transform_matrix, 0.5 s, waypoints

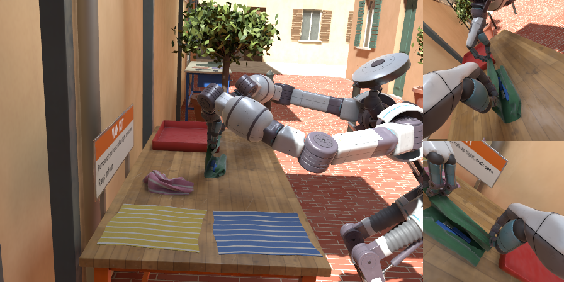R 861 -55 987, 4 0 -100, 100 7 4, 0, tips 22 53 150, 30 71 154, 6 66 152. L 882 173 988, 0 -3 -100, -4 100 -3, 1, tips 22 -52 151, 30 -70 153, 7 -77 156. Base. Camera 881 1900 1459, 0 -97 -26, -100 -2 4
right matrix: -0.067 0.997 0.035 0.861 0.998 0.067 0.001 -0.055 -0.001 0.035 -0.999 0.987; gripper: 0.000; thumb: 0.022 0.053 0.150; index: 0.030 0.071 0.154; middle: 0.006 0.066 0.152
left matrix: -0.999 -0.038 0.002 0.882 -0.038 0.999 -0.034 0.173 0.000 -0.034 -0.999 0.988; gripper: 0.001; thumb: 0.022 -0.052 0.151; index: 0.030 -0.070 0.153; middle: 0.007 -0.077 0.156
base: 0.000 0.000 0.000

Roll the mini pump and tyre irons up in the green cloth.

right matrix: -0.064 0.997 0.035 0.861 0.998 0.064 -0.002 -0.053 -0.004 0.035 -0.999 0.989; thumb: 0.023 0.065 0.146; index: 0.029 0.059 0.149; middle: 0.006 0.064 0.151
left matrix: -0.999 -0.047 0.003 0.881 -0.047 0.999 -0.027 0.171 -0.001 -0.027 -1.000 0.995; gripper: 0.000; thumb: 0.024 -0.065 0.146; index: 0.029 -0.059 0.149; middle: 0.007 -0.066 0.151
